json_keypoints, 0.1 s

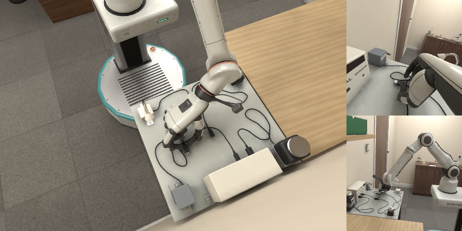R 679 -50 818, 39 -14 -91, -11 -99 11, 11, tips 24 44 155, 25 90 157, 9 62 105, -14 57 93, -30 55 84. Base. Camera 828 -164 1537, -34 17 -92, 45 89 0
{"arm": {"points": [632.5, -32.6, 927.3, 681.1, -34.7, 816.5, 677.8, -65.4, 820.0], "thumb": [24.0, 43.6, 154.6], "index": [24.8, 90.2, 156.7], "middle": [8.7, 61.8, 105.1], "ring": [-14.0, 57.1, 93.3], "little": [-30.4, 55.4, 84.3]}, "base": [0.0, 0.0, 0.000]}

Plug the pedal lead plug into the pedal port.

{"arm": {"points": [640.3, -33.2, 914.8, 690.0, -36.4, 804.6, 686.6, -67.2, 808.3], "thumb": [24.2, 43.6, 154.6], "index": [24.0, 90.5, 156.5], "middle": [8.6, 61.9, 105.2], "ring": [-14.1, 57.1, 93.5], "little": [-29.9, 55.4, 84.3]}}
